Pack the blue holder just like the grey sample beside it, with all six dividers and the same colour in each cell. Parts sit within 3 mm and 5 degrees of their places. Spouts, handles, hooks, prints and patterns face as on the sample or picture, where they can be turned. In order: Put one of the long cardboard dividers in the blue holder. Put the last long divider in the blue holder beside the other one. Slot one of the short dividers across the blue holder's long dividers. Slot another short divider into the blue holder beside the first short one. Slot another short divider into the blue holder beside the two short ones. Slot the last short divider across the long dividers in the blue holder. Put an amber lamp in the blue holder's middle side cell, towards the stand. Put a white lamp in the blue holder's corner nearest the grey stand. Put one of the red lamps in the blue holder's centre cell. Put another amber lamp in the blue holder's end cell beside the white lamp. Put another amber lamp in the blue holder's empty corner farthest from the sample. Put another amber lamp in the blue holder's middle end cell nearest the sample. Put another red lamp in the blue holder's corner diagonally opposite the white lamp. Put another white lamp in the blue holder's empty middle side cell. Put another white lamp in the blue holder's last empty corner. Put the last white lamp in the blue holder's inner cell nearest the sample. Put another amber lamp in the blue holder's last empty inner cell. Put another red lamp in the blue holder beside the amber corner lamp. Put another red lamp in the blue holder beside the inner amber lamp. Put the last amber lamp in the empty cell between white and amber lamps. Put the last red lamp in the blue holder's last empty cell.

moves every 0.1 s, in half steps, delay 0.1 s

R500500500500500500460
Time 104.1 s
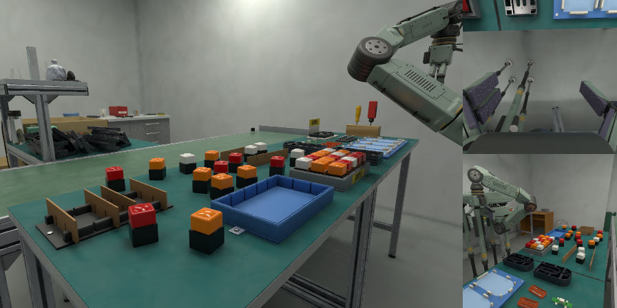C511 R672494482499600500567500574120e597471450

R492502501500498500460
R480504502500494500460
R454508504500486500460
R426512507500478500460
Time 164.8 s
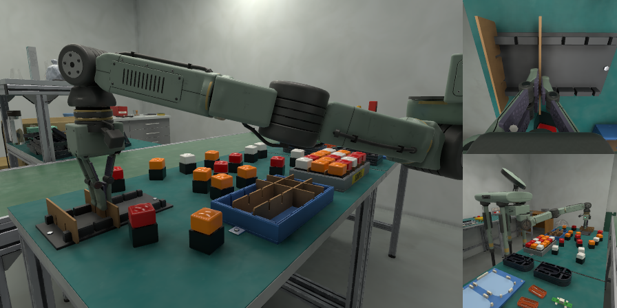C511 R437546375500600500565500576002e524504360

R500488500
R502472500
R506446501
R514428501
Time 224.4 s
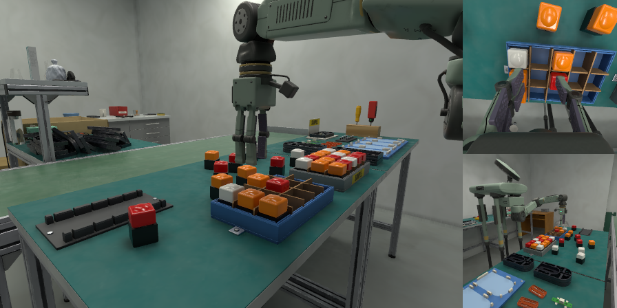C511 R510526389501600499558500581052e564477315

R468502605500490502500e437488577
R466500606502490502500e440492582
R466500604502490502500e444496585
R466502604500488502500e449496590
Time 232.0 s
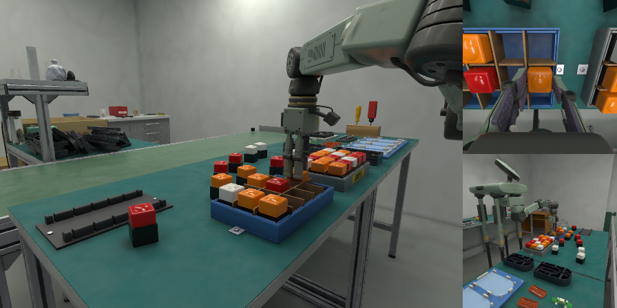C511 R540540409500600500565500576043e556481320

hold
hold
R500488500500500500505
R500474502
R498454511500498500500
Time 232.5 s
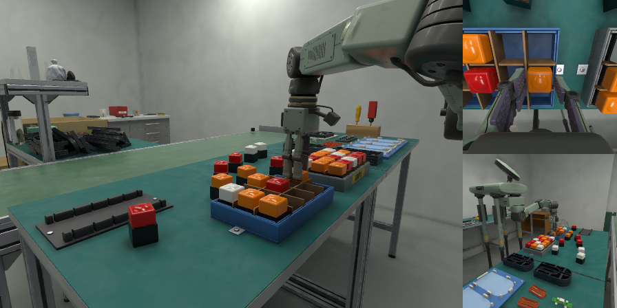C511 R540540409499600500565500576047e557481320

R497444527500496500500
R494460558500488498500e469460554
R492486589500482498500e452460582
R488500604500478500500e438488597
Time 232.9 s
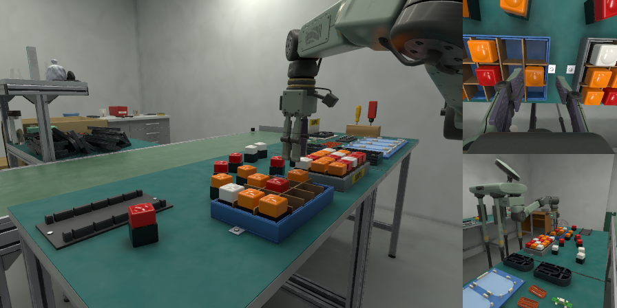C511 R540530415500600500562500578052e554475326

R489502606500478500500e437512599
R489504606500478500500
R490510603500478500500
R490516593502480502500
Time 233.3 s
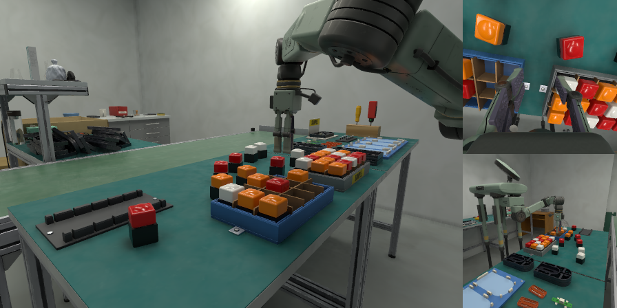C511 R537530437501600499549500587052e541474347

R492524579502484502500
R495528550502490500500
R498526521500496500500
R499516504
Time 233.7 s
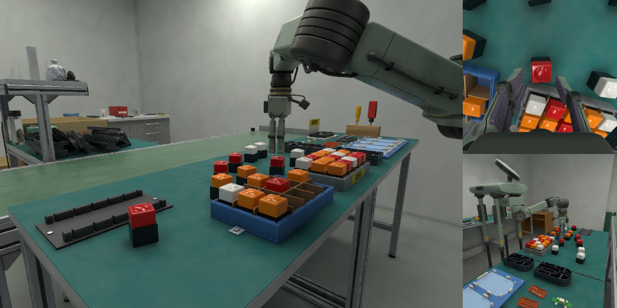C511 R536535453501600499538500592052e536475363

hold
hold
hold
R500512498502498502500
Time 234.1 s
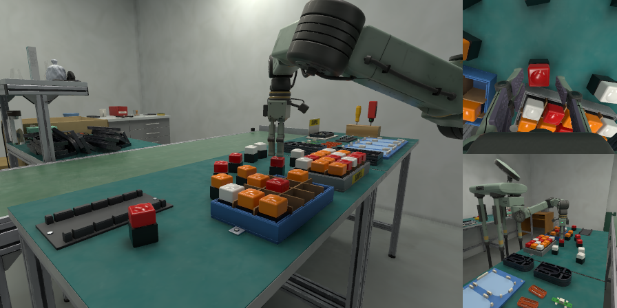C511 R535537454500600499538500593052e535476364

R499522496502496502490e500504490
R499526496e499504494
R500520498
R500512500
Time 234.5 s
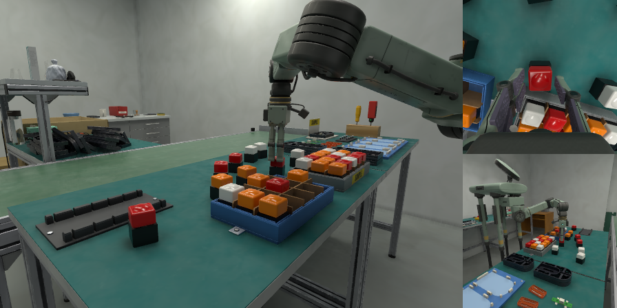C511 R535541453500600500536500593045e535477363

hold
hold
R500500500500500500460
R500500500500500500460
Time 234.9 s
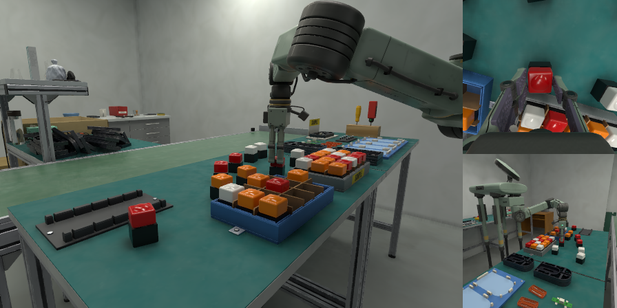C511 R535542453500600500536500593041e535477363

R500500500500500500461
hold
hold
hold
